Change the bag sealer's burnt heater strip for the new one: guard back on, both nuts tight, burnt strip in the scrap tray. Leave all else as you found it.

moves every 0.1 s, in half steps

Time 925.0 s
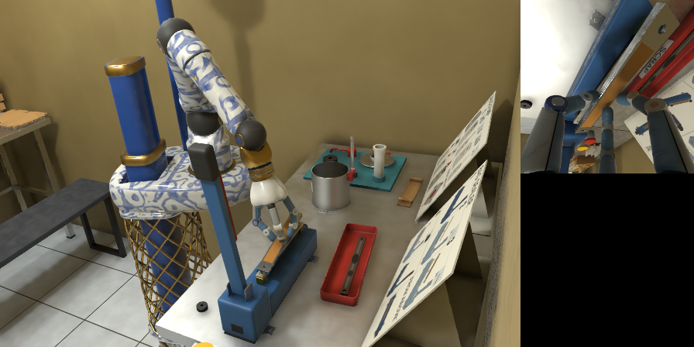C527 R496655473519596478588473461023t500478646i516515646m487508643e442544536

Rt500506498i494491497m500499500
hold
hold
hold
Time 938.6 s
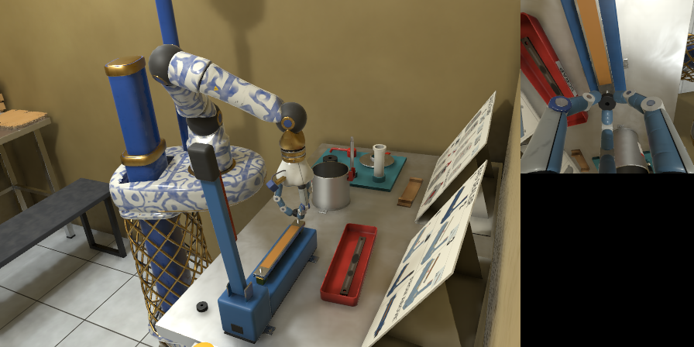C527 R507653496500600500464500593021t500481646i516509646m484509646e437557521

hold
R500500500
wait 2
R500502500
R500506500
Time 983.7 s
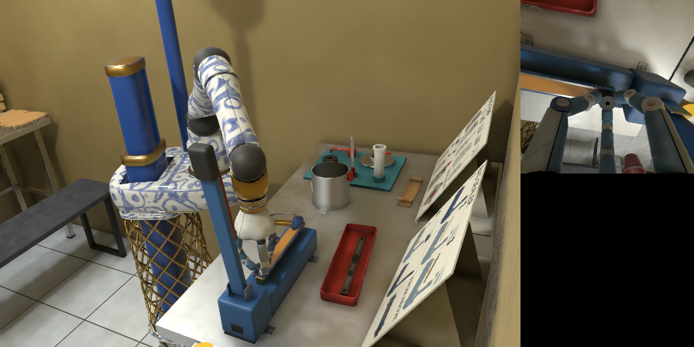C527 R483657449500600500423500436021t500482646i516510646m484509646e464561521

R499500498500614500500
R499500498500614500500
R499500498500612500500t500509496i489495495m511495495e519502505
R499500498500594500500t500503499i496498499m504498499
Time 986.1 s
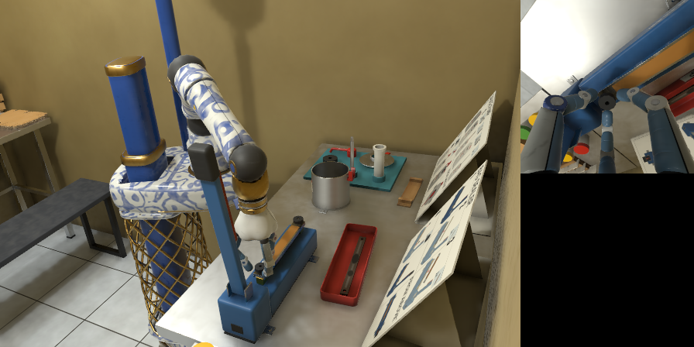C527 R484657449500600500600500492034t500475647i521512646m478513647e448564516

R500500500498386501500
R500500500498386501500e471514490
R500500500500386500500
R500500500500386500500
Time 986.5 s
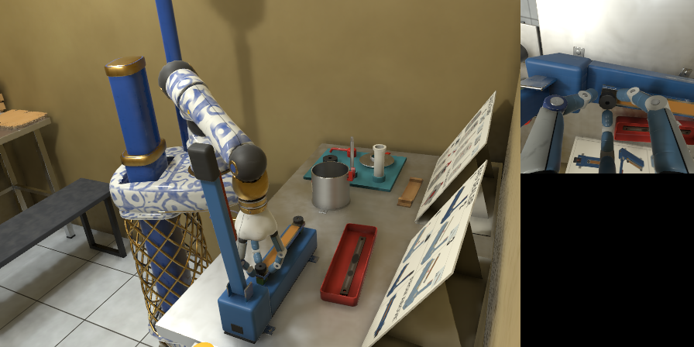C527 R484657449500600500573500568034t500475647i521512646m478513647e442566514

R501500502500390500500t500503500i498499500m503498500
R500498500498406501500t500506500i496498500m505497500
R500500500498428501500
R500500500500458500500t500504500i496498500m504497500
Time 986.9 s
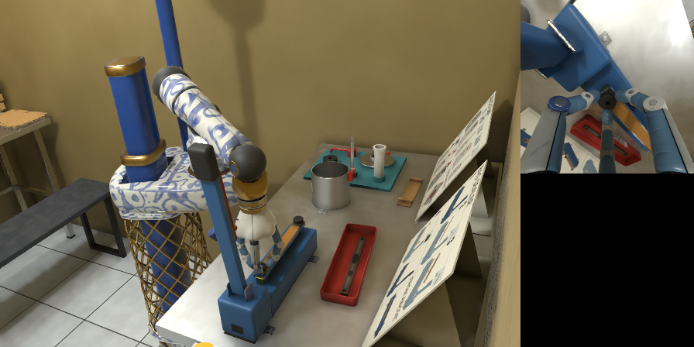C527 R484657449500600500509500600027t500479647i519511647m481511647e439569512

Rt500504498i496497498m506497497
Rt500509496i490494495m511494494
Rt500513493i485490491m517491490
R500498500500508500500t500511495i487492493m514492493
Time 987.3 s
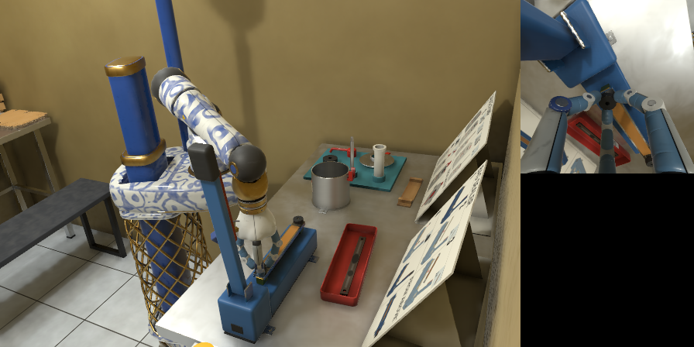C527 R484657449500600500496500600022t500482646i517510646m484509646e438569512

R500498500500546500500
R498498501500588500500e514488507
R498498501500610500500i486493493m514492492
R500498500500616500500t500512494i485492492m515491491
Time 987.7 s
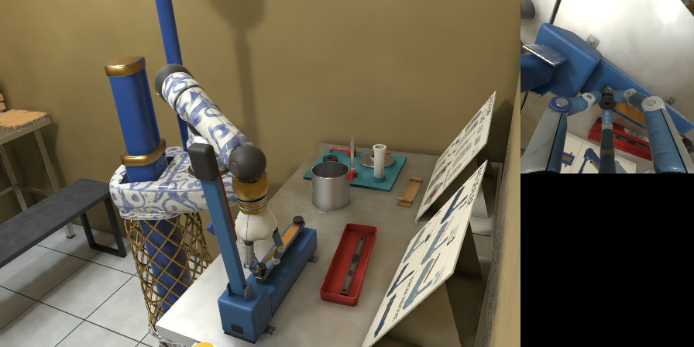C527 R484657449500600500547500588021t500482646i517509646m484510646e441567513

R501498502500614500500
R500498500499614498500m515491492
R500498500500614497500
R500498500502614499500e519492508
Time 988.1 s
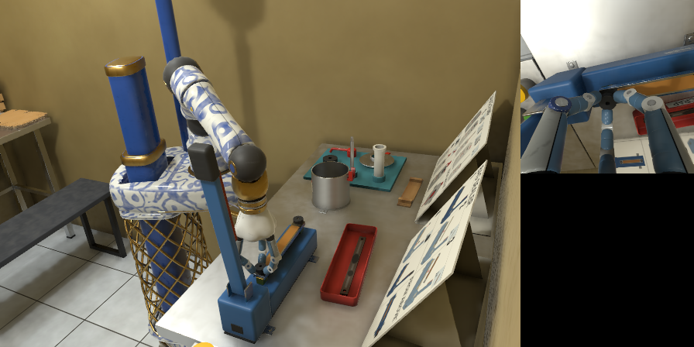C527 R483657449500600499594500535021t500482646i517509646m484509646e446564516

R500498500502614499500
R500498500500614500500
R501498502500614500500
R500498500500614500500
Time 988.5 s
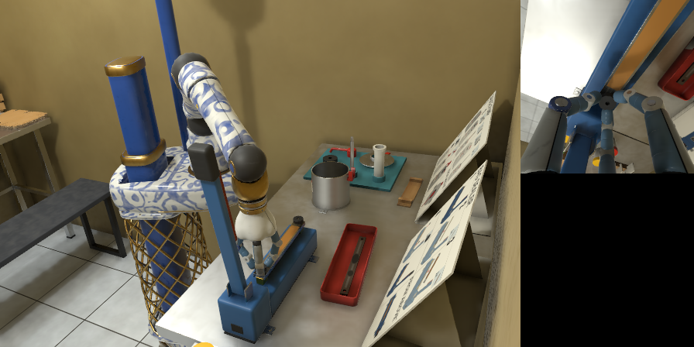C527 R483657449500600500584500446021t500482646i517509646m484509646e452562517

R500500500499616498500
R500498500499614498500
R500498500502614499500e519498508
R500500500502614499500
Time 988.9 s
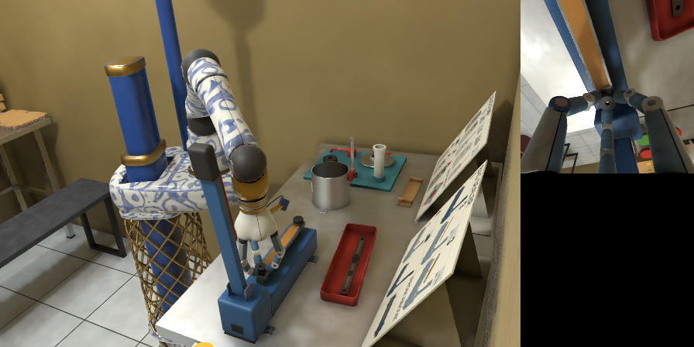C527 R483657449500600500516500401021t500482646i517509646m484509646e457561519

R500500500500614500500
R500498500500614500500
R500500500499614498500
R500500500499614498500
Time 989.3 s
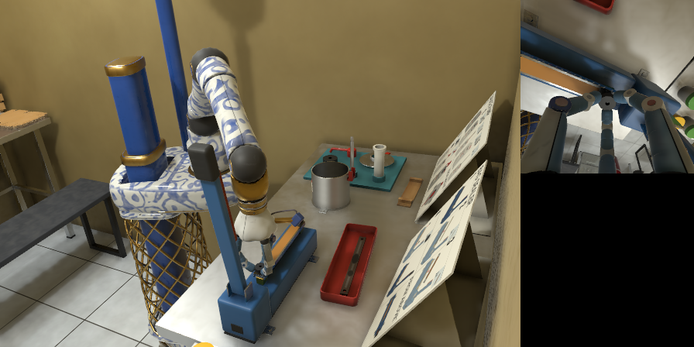C527 R483657449500600500438500421021t500482646i517509646m484509646e462561521

R499500498500614500500
R499500498502614499500e519504505
R500500500500614500500
R500500500500610500500t500509496i489494494m512494494
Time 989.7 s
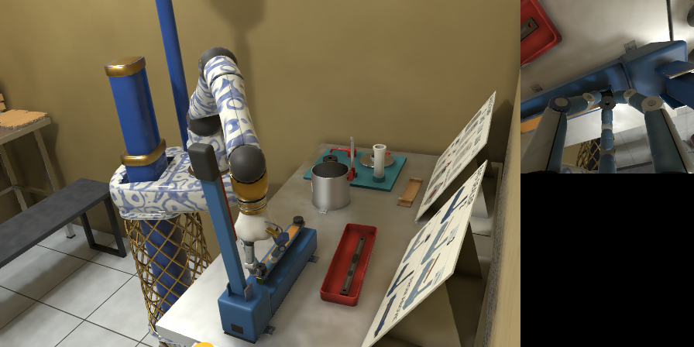C527 R483657449500600500401501483021t500482646i516509645m484509646e467562522

R500500500500594500500t500503499i496498499m504498499
R499500498500566500500t500499500i501500500m499500500
R500500500500496500500t500499500i501501500m499500500
R500500500500428500500t500499500i502501500m499501500
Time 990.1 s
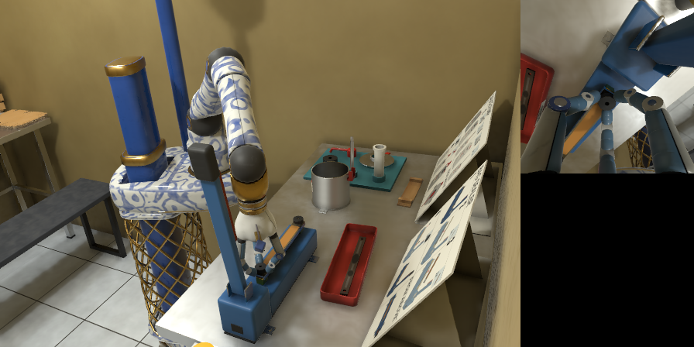C527 R483657449500600500408500538024t500480646i517510646m482510647e470562523

R498500501498392501500t500498500i502501500m499501500
R500500500498384501500t500497500i502501500m498502500
R500498500498386501500e468496490
R500498500500386500500m498501500
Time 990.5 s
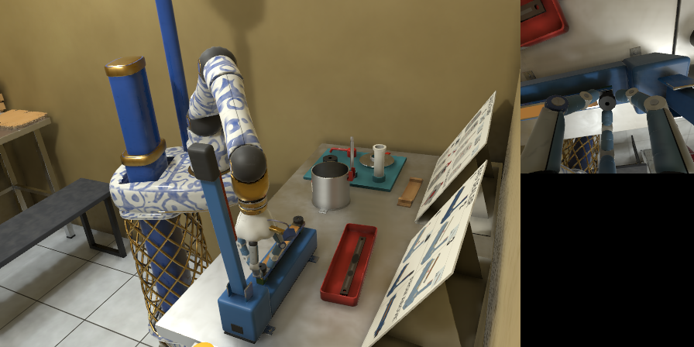C527 R483657449500600500407500464029t500477646i519511646m481511647e465561522

R500498500501386502500t500499500i501501500
R500500500501386502500t500499500m499501500
R500500500500386500500t500499500i501501500m499501500
R500500500500386500500i501501501
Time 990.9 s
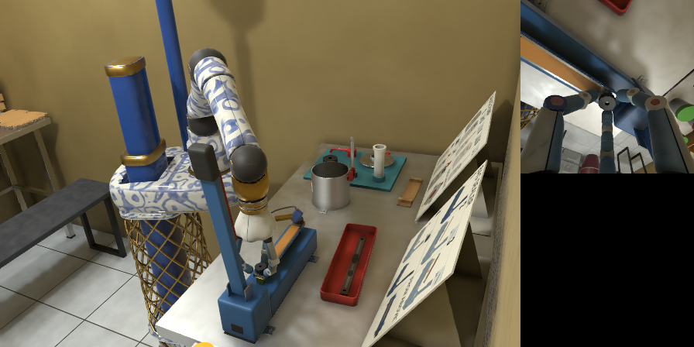C527 R483657449500600500473500404032t500476646i520512646m479512647e460561520

R500500500498386501500
R500500500498384501500t500499500e468502490
R500498500500386500500
R500498500501386502500
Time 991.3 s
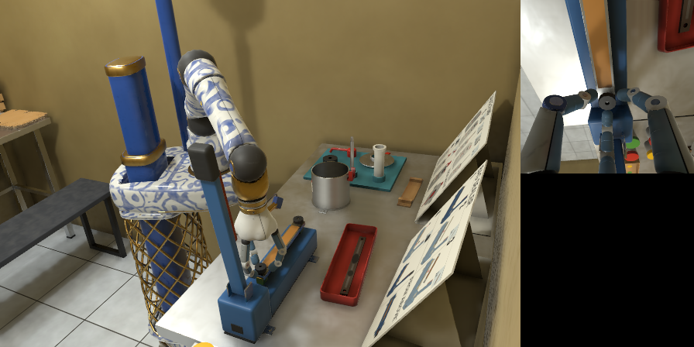C527 R483657449500600499553499415034t500475646i521513647m479512647e454562518

R501500502501386502500
R500500500501388502500
R500500500500386500500
R500500500500386500500
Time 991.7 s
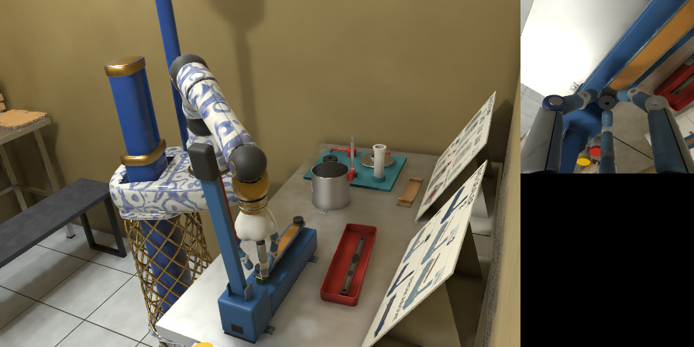C527 R484657449500600500598500482034t500475646i521513647m479512647e449563516

R500500500498386501500e470510491
R500500500498386501500
R500500500500386500500
R500500500500386500500
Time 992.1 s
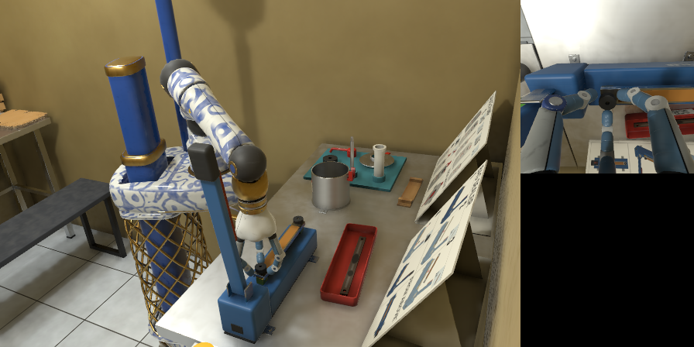C527 R484657449500600500580500560034t500475646i521513647m479512647e443566514

R500500500498386501500
R500500500500390503500t500502501i497498500m503498500
R500498500501406502500t500504501i495497500m504497500
R500500500500428500500t500505500i495497500m505497500e481514492
